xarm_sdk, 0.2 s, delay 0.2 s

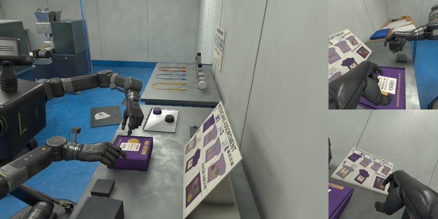R 562 -181 121, 70 19 -68, 71 -18 68, 33, tips 15 14 124, 15 79 125, 6 44 74, -10 40 66, -21 39 59. L 540 27 127, -27 -26 -93, -54 83 -8, 43, tips 14 -7 124, 15 -86 126, 6 -44 74, -10 -40 66, -22 -39 60. Base. Camera 782 -867 656, -7 91 -42, 100 9 2
right.set_servo_cartesian([562.5, -181.5, 121.4, 135.1, -15.3, 90.4])
right.set_gripper_position(289)
right.move_thumb(14.9, 13.8, 124.0)
right.move_index(14.9, 79.2, 125.1)
right.move_middle(6.5, 43.7, 74.0)
right.move_ring(-9.5, 39.8, 65.9)
right.move_little(-21.1, 39.4, 59.4)
left.set_servo_cartesian([540.1, 27.2, 126.7, -175.1, -21.7, -148.7])
left.set_gripper_position(377)
left.move_thumb(14.4, -7.3, 124.4)
left.move_index(14.7, -86.3, 125.7)
left.move_middle(6.3, -43.5, 74.0)
left.move_ring(-9.7, -39.9, 66.3)
left.move_little(-21.5, -39.1, 59.9)
base.move(0.0, 0.0, 0.0)

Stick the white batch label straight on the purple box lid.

right.set_servo_cartesian([562.7, -180.3, 120.3, 135.2, -15.3, 90.3])
right.set_gripper_position(287)
right.move_index(14.5, 79.0, 125.0)
right.move_middle(6.4, 43.2, 73.7)
right.move_ring(-9.5, 39.7, 65.1)
right.move_little(-21.3, 39.8, 58.9)
left.set_servo_cartesian([538.1, 101.0, 182.1, -173.8, -34.1, -132.8])
left.set_gripper_position(355)
left.move_thumb(14.4, -8.8, 124.6)
left.move_index(14.9, -84.1, 125.5)
left.move_middle(6.3, -43.5, 74.1)
left.move_little(-21.4, -39.1, 60.0)
base.move(0.1, 0.0, 0.0)
